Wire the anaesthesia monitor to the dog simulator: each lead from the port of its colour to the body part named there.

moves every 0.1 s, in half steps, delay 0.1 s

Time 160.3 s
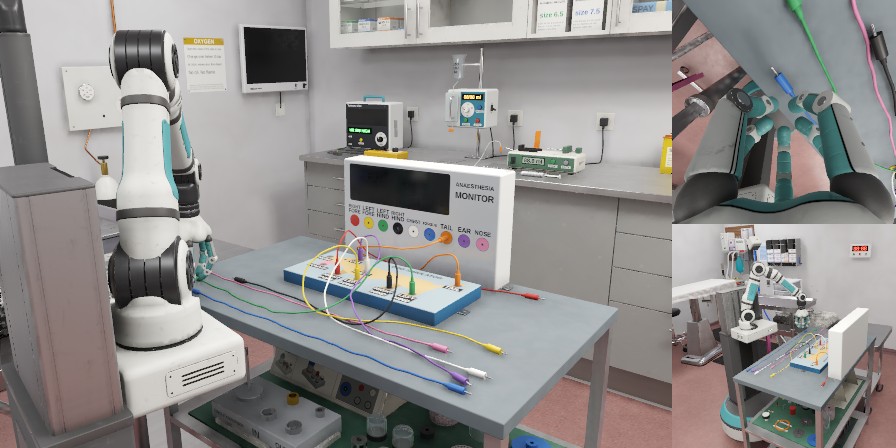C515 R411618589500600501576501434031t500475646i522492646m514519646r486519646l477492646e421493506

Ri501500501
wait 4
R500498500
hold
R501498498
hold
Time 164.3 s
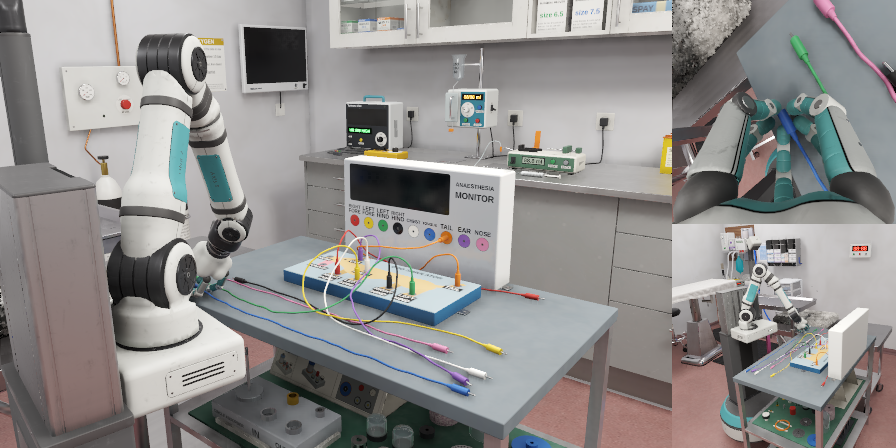C515 R411625594449573545554568451024t500481646i518494646m512516646r488516646l481494645e431495510

R501498496506500508500t500503499i496501498m497496498r503496498l504501499
R504494493523500525500t500508496i488504494m492490494r508490494l511504495
R508490491532500533500t500510495i487504492m491488492r509488492l513505493
R510492495524500524500t500513493i483506489m488485488r513485488l517506489
R505496497511500512500l514505490
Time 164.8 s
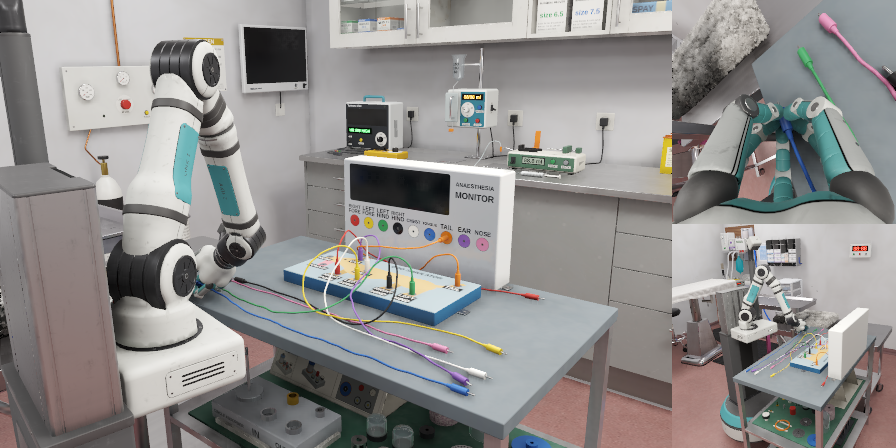C515 R412624593437554556540584464011t500487643i511496642m509510643r490510643l489496642e437498516

Rt500509495m489488490
hold
hold
R497500497495500493500m489489491l513505491
R493504502480500477500
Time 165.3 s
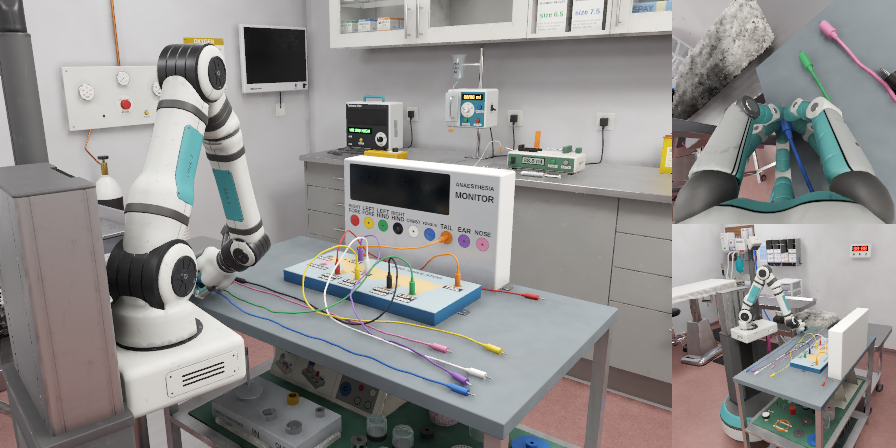C515 R412624593436553556539585465010t500488643i511496642m509510643r491510643l489496642e438499517

R490506502468500464500
R492502503468500464500
R495498506472500468500
R498498506478500473500
hold
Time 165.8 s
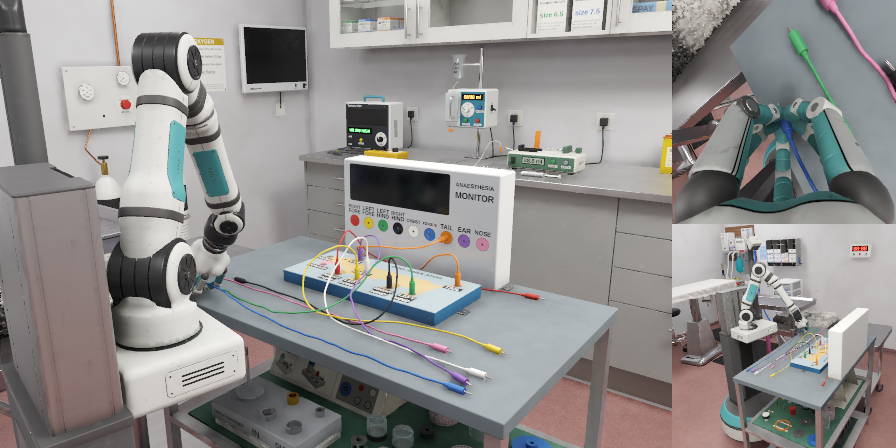C515 R411626594456581539561559446010t500488643i511496642m509510643r491510643l489496642e430494509

R500498497495502496500
hold
R498498499500500500500
hold
hold
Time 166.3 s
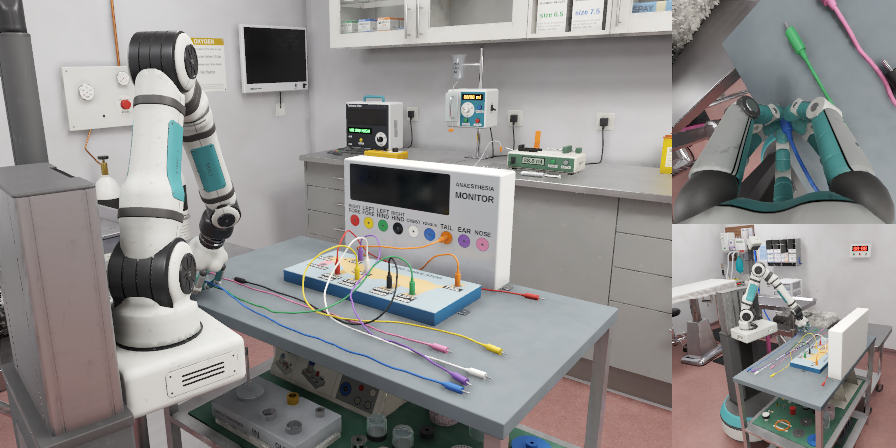C515 R411626595460584536563554444010t500488643i511496642m509510643r491510643l489496642e428494508

R503496497
R505484497503500500500
R511468496507502498500
R524452503511502496500
R542442510512500495500
R564438524511494488500i487506491r512489490
